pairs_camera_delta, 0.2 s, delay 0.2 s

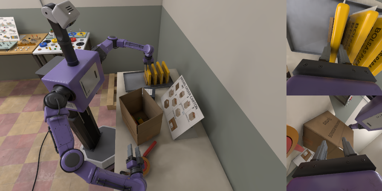R -59 316 837, -17 -63 76, -70 -47 -54, 49. L 47 -263 1381, -1 69 72, 98 -12 13, 26. Base. Camera 961, 1 -69 -72

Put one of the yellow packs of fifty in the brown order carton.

R: position x=+0 y=+0 z=+0 | L: position x=+0 y=-28 z=-31 rotation rx=-0.6 ry=-0.1 rz=-0.6 grip=-4 | base forward=+0 left=+0 turn_left=+0.0
